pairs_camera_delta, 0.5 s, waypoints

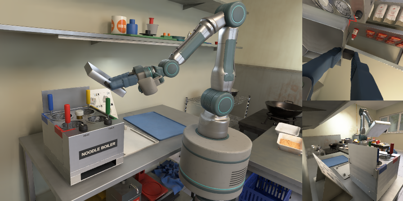R -153 -60 803, -92 32 -25, 36 38 -85, 30. Base. Camera 602, 6 -96 -27

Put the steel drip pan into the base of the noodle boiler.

position x=+45 y=+118 z=-95 rotation rx=+4.5 ry=-12.1 rz=-10.3 grip=-30 | base forward=+0 left=+0 turn_left=+0.0
